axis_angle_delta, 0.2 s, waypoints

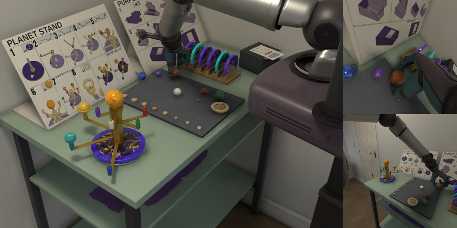R 678 -122 36, 0 0 -100, 49 -87 0, 50, tips 15 14 124, 23 79 125, 6 79 125, -10 40 66, -21 39 59. Base. Camera -308 833 764, 60 -57 -56, -69 -72 0

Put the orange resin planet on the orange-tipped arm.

gripper: 4.3; thumb: 0.0 0.2 0.0; index: 0.0 -0.1 0.0; middle: 0.0 -0.1 0.0; ring: 0.0 0.0 0.0; little: 0.0 0.0 -0.1
base: 0.0 0.0 0.0
